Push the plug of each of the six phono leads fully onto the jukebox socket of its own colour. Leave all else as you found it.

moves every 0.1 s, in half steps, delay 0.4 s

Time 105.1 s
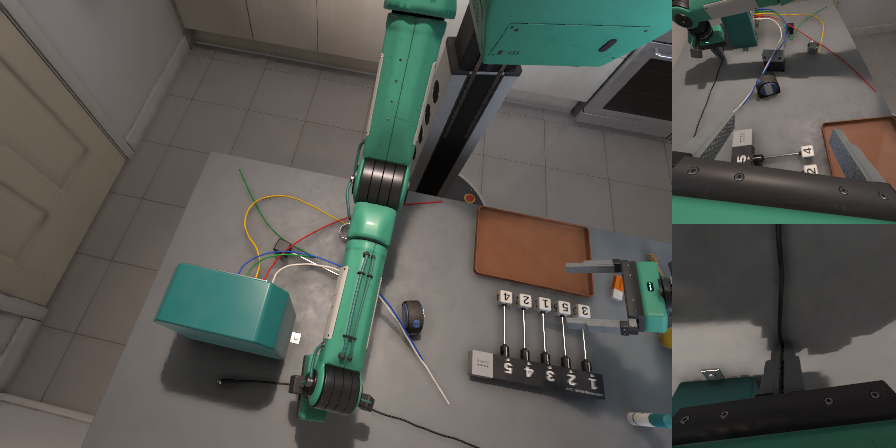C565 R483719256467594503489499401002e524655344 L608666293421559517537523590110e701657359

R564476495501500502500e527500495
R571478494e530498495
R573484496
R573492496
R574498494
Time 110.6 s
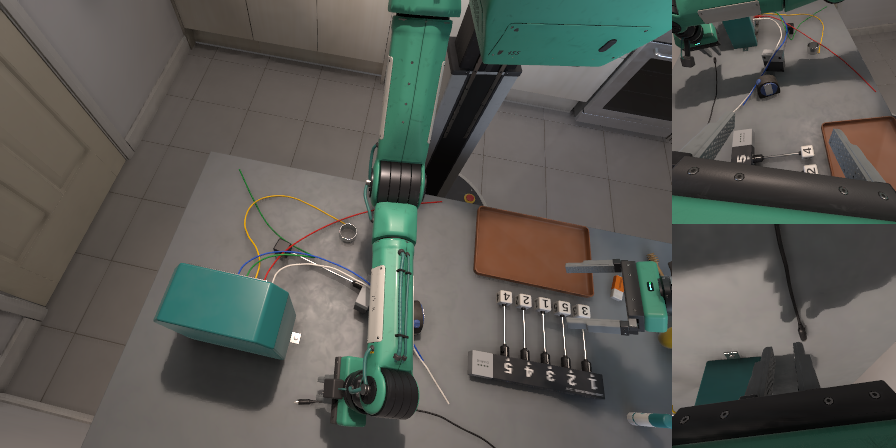C565 R494705252450587503494500400022e532655344 L608666293421559517537523590110e701657359

R493512501
hold
R500498503
hold
hold
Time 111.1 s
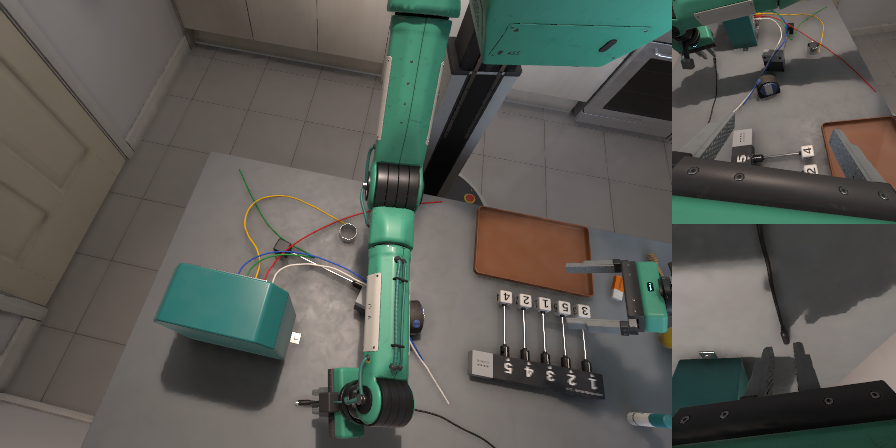C565 R492709248449586499502500400022e530654342 L608666293421559517537523590110e701657359

R490518501499498498500
R480534501499496498500
R477536501
R480530498499498498500
R486524499
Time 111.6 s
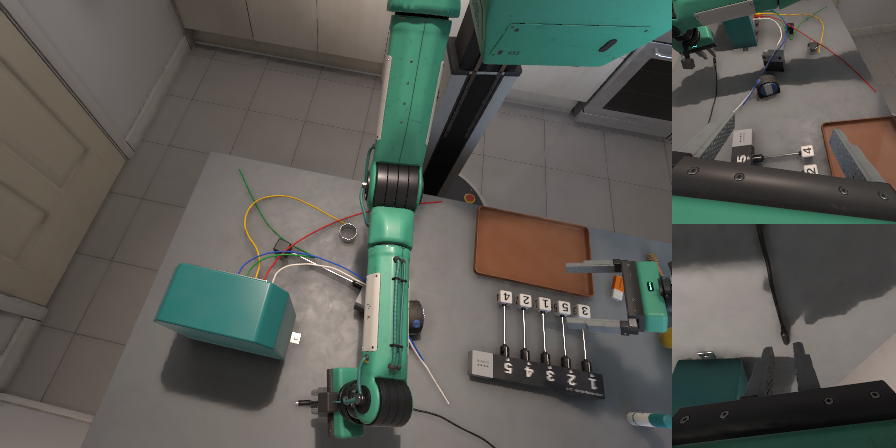C565 R491711248449586498503500400022e530653342 L608666293421559517537523590110e701657359

R491516502
R495506504
hold
hold
hold
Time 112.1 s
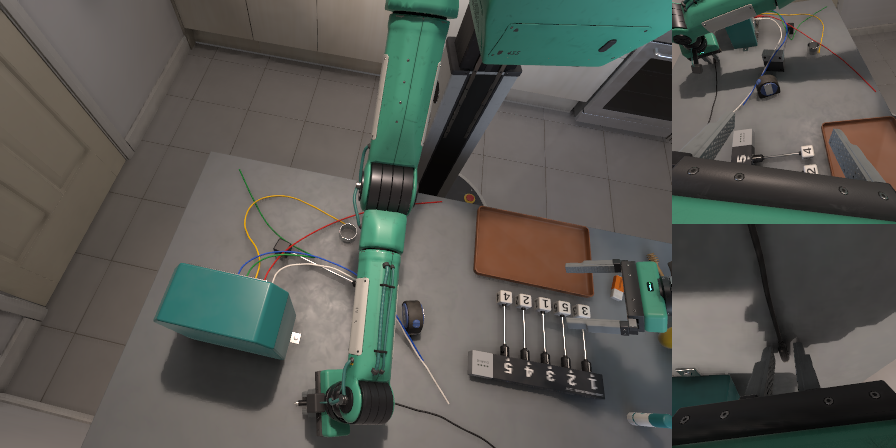C565 R486719247450587497504499400022e527652340 L608666293421559517537523590110e701657359

R497504503500500500478
hold
R497504503
hold
R501492504
R507470505
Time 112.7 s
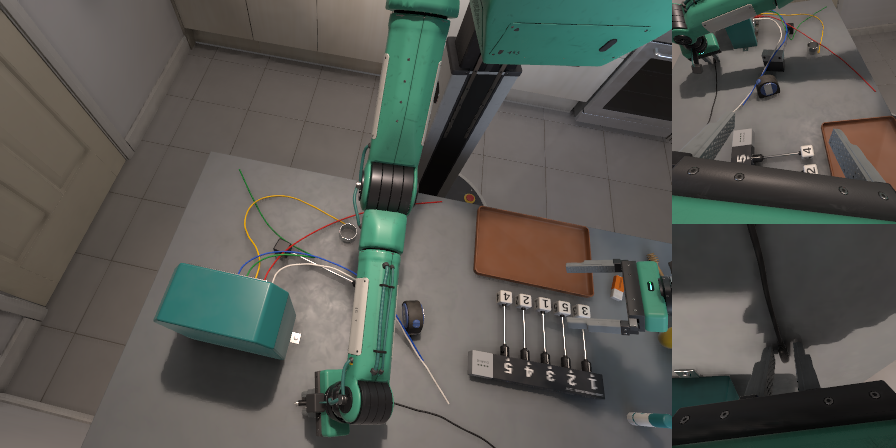C565 R486719248450587497504499400010e527651340 L609666294421559517537523590110e701657359

R513444510496496501500e499520527
R518428521493490501500
R523428539492484499500
R530430553490478498500
R533436566487474498500
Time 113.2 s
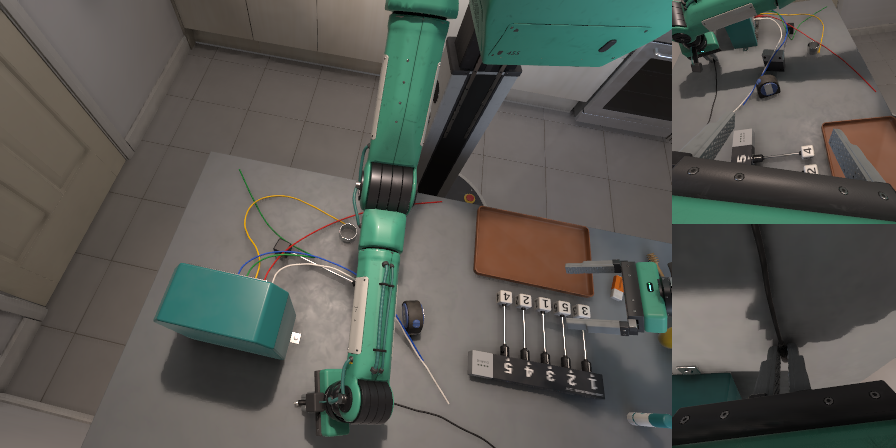C565 R487715248450587496505499400010e527655343 L608666293421559517537523590110e701657359

R531442573487472498500
R528448579486470496500
R523452583486470493500
R516456586486470493500e472524603
R507460589486470493500
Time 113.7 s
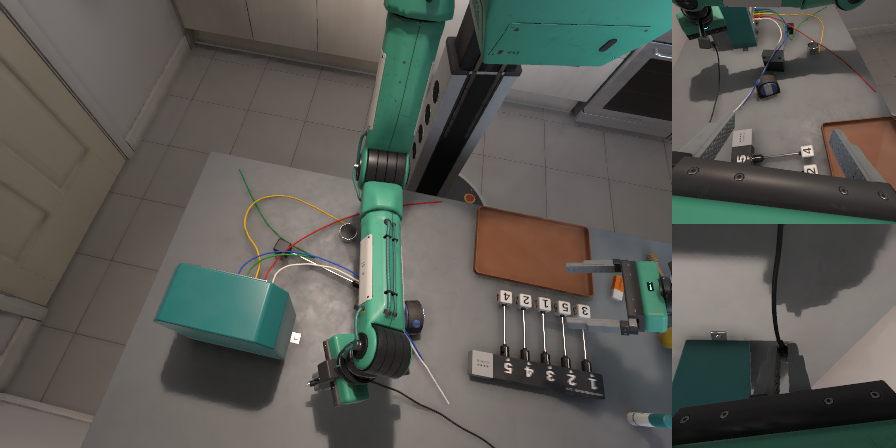C565 R495696261454586478525488404010e527668367 L608666293421559517537523590110e701657359

R497466592486468493500
R484472592488468492500
R473480592489468491500
R462486588488470489500
R452492583488470489500
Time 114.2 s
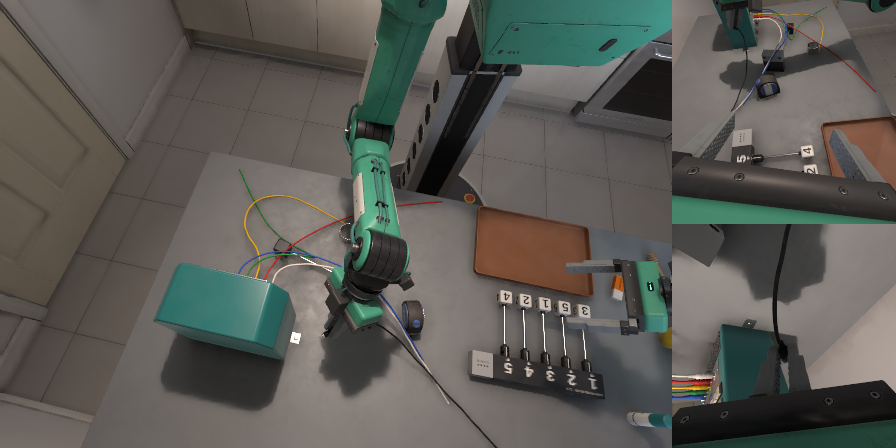C565 R500684284469584455550474417010e520675398 L608666293421559517537523590110e700657359

R444498579491470489500
R440504575491472489500
R435508569491472489500
R431514564492472488500
R427520557495474488500
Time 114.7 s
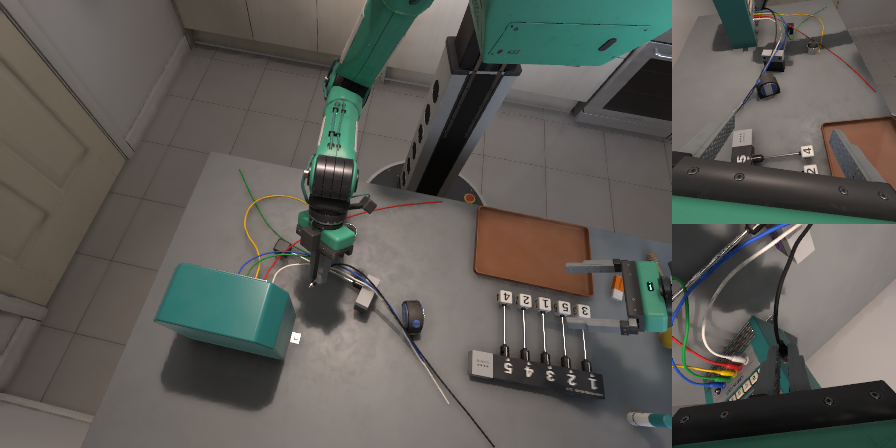C565 R491680308492580440569461439010e505668430 L608666293421559517537523590110e700657359

R423526545494476490500
R421534534494476490500
R422540519497478490500
R427544504498480491500
R437544491498482491500
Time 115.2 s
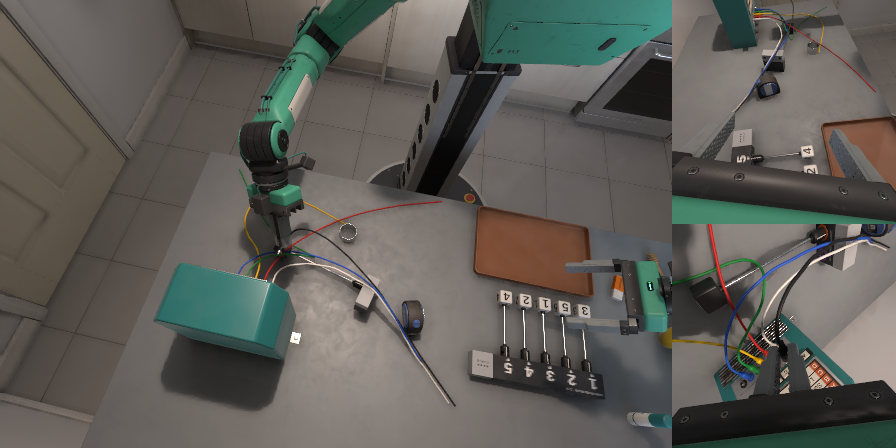C565 R471684325517575436577450461010e490653449 L608666293421559517537523590110e700657359

R446538480499486493500
R460530471499490496500
R473522465499492498500
R481512466500496500500
R491506471
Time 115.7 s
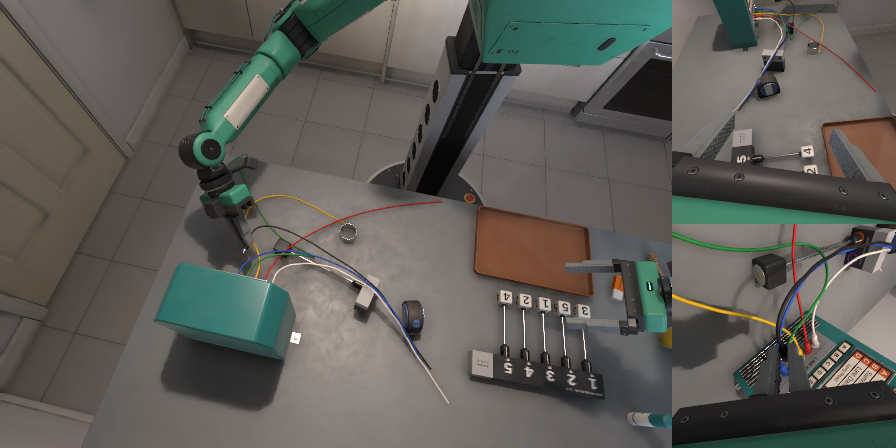C565 R451696326537570439578441478010e479650438 L608666293421559517537523590110e700657359

R497502481500500500500
R499498493
hold
hold
hold
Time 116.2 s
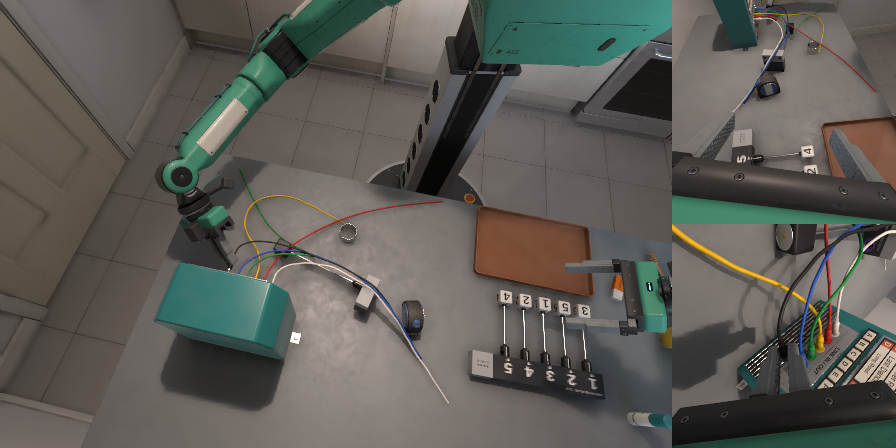C565 R444701317541570441578439482010e474651427 L608666293421559517537523590110e700657359

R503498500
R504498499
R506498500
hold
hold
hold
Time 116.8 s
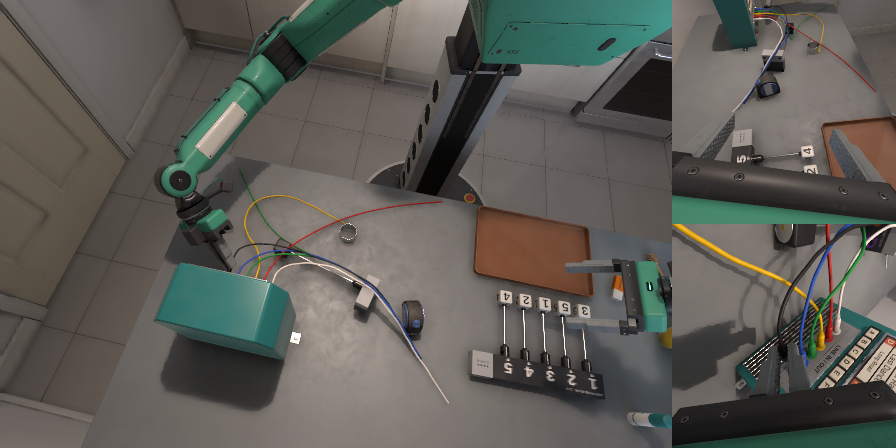C565 R444701316541569441578439482010e474651426 L608666293421559517537523590110e700657359

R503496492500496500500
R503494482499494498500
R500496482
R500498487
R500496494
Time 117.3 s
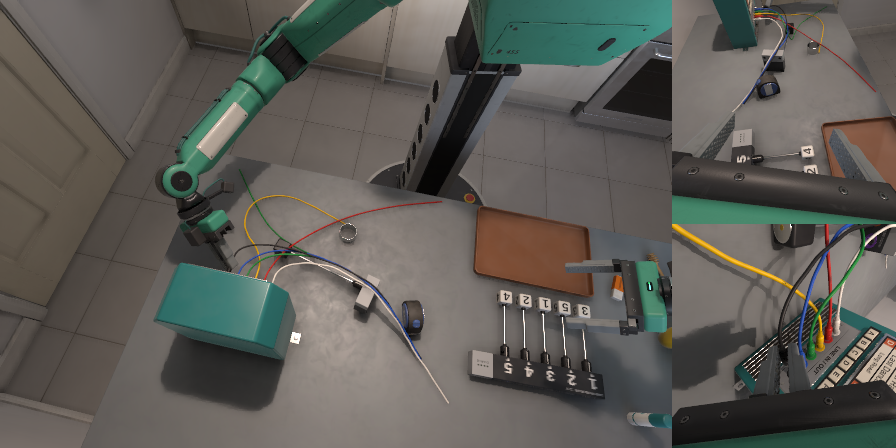C565 R445701316542569441578439483010e474651425 L608666293421559517537523590110e700657359

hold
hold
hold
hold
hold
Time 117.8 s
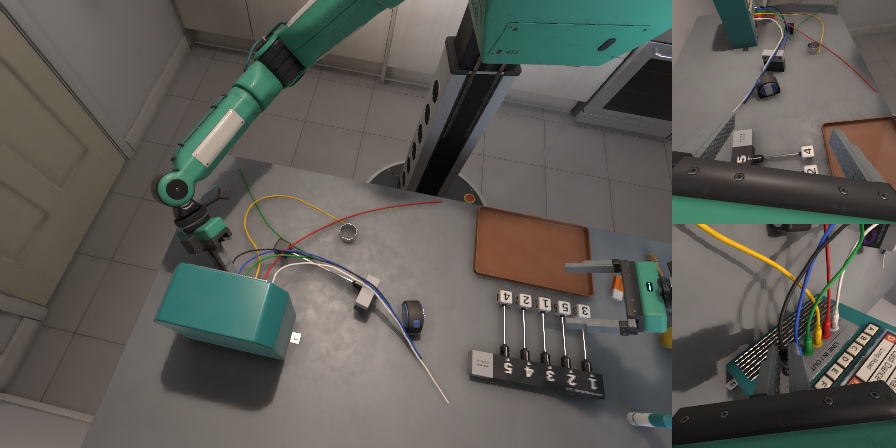C565 R444701312543569441577439485010e473651422 L608666293421559517537523590110e700657359

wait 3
R500496500
R499496498498502501500
R499498496
R499498493
R499496490
R499496490
R499496493
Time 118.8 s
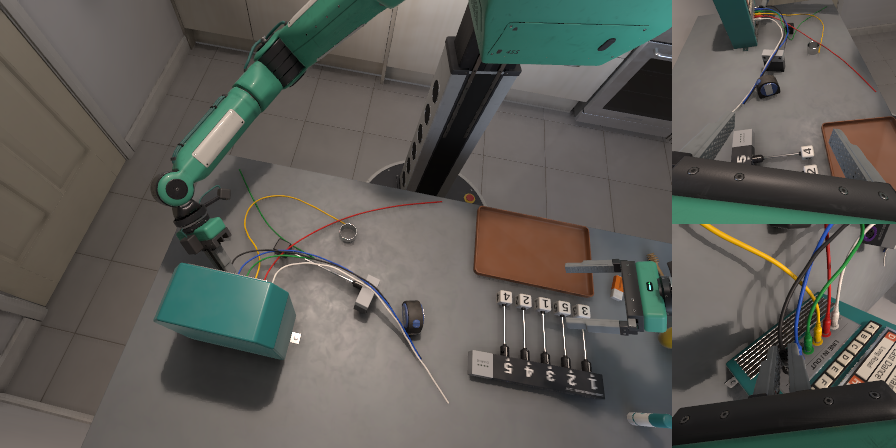C565 R444701312542569441578439484010e473652421 L608666293421559517537523590110e700657359

hold
hold
R500496494497500487500
R501496492495498473500
R499496490494498468500
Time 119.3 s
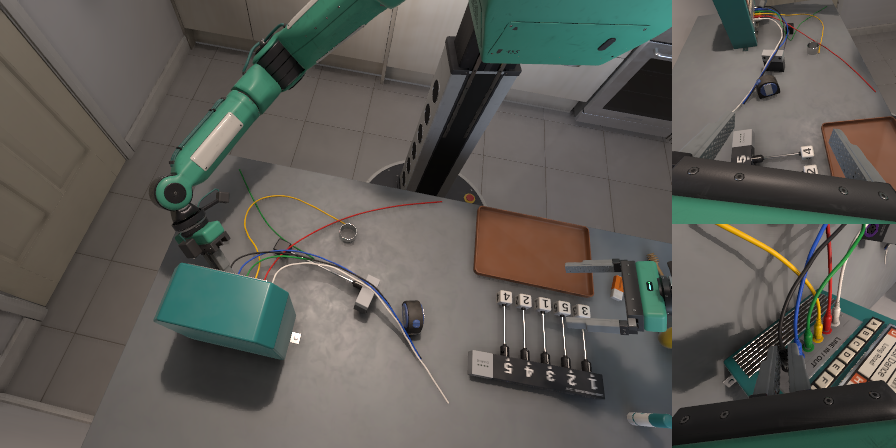C565 R444701310542569441578439484010e473651419 L608666294421559517537523590110e700657359

R501496492492500470500
R502496490492502470500
R501496489492502470500
R501496489492502470500
R501496489492502472500
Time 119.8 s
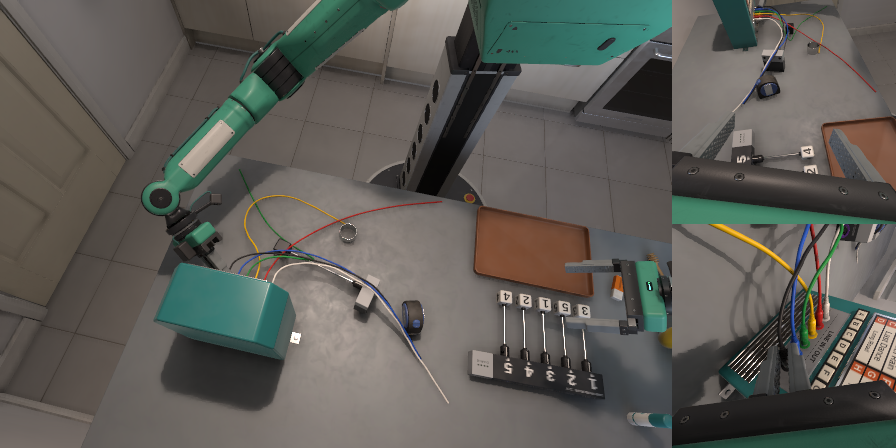C565 R443701309557555440562422488010e472652411 L608666293421559517537523590110e700657359

R500496487497502497500
R500496487505502525500
R498496488507502536500
R499496490506502537500
R499496490504502539500
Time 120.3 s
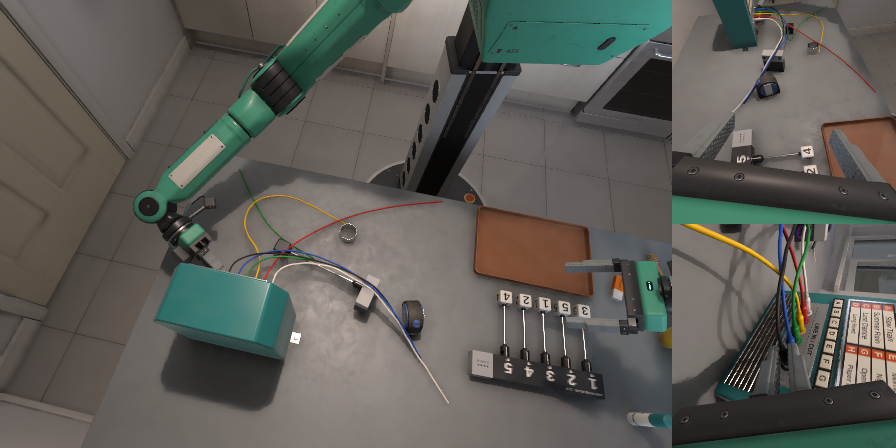C565 R443701309568539438544411492010e473653403 L608666293421559517537523590110e700657359

R501496492502502533500
R499496490497502505500
R499496490493500477500
R501496489491500465500
R502496490490502467500
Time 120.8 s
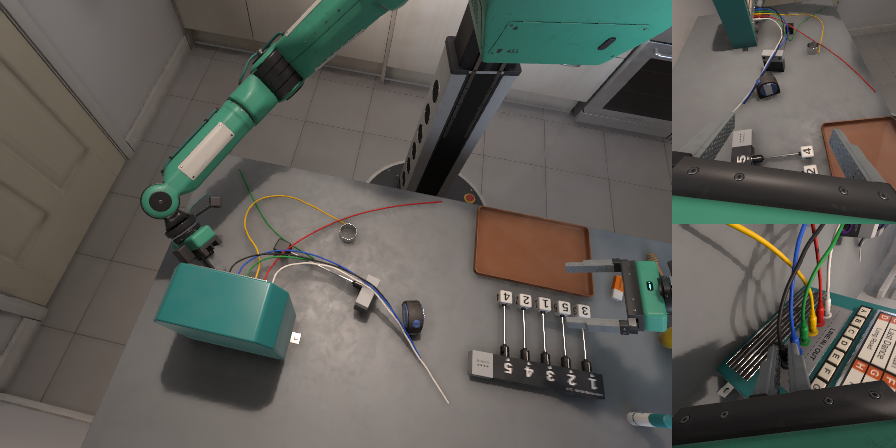C565 R443701308550564441571431485010e472652413 L608666294421559517537523590110e700657359

R502496496493504480500
R503496500
R503496503
R504496505
R504496505
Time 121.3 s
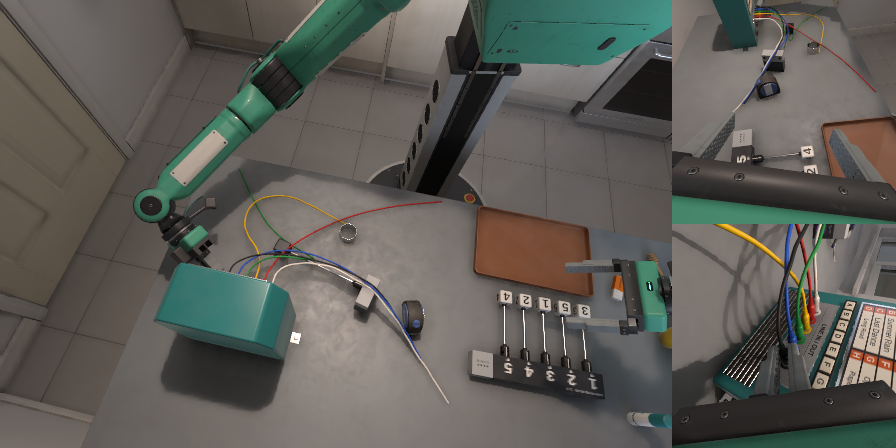C565 R443701308564546439552415490010e472653405 L608666293421559517537523590110e700657359

hold
hold
R504496505500500500512
hold
hold
hold
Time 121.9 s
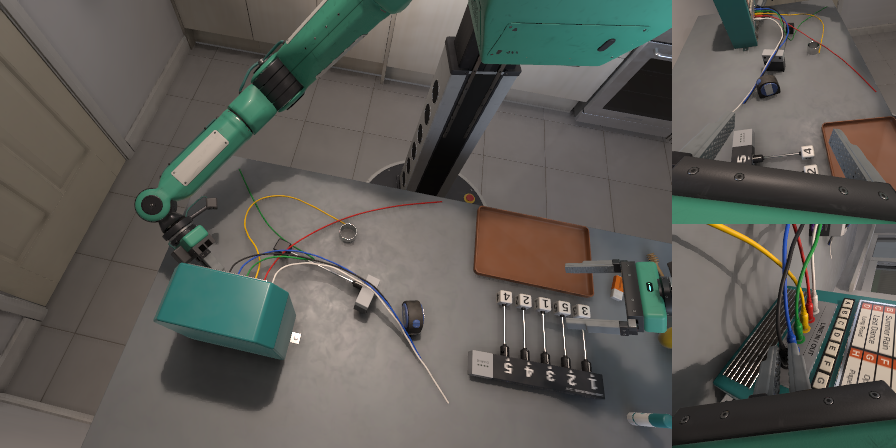C565 R443701307563546438552415489010e473653407 L608666293421559517537523590110e701657359

R495492507
R486480517
R476468531500500503500
R470458544501500507500
R476450558500500513500
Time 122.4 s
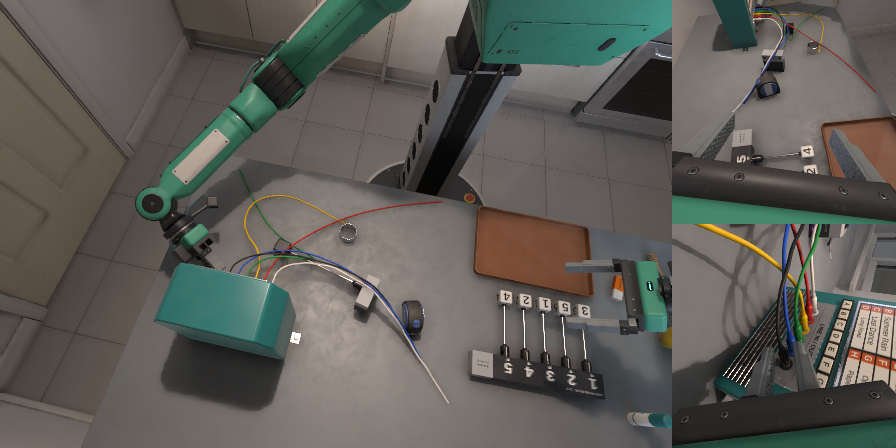C565 R443701308563546438552415489022e473653407 L608666293421559517537523590110e700657359

R489448567501500517500
R499452569503500516500
R501456562502500514500
R500462552502500512500
R499468545502500509500
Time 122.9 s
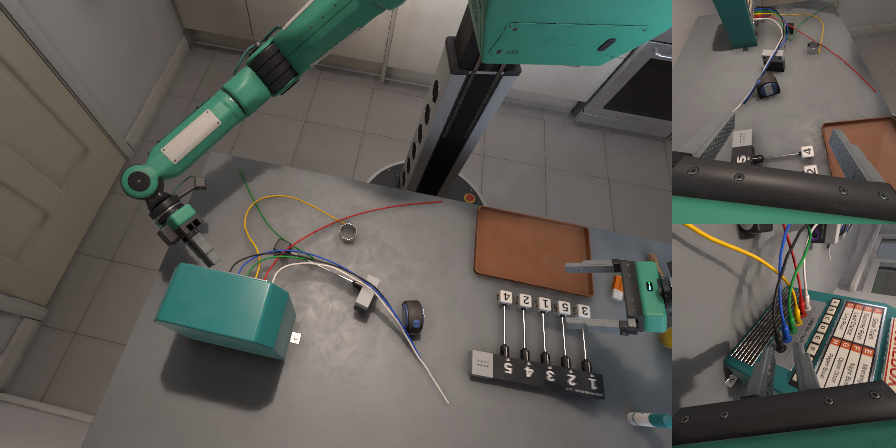C565 R437691319559551438558419489022e470649422 L608666293421559517537523590110e700657359

R502476533501500507500
R503488516
hold
hold
hold
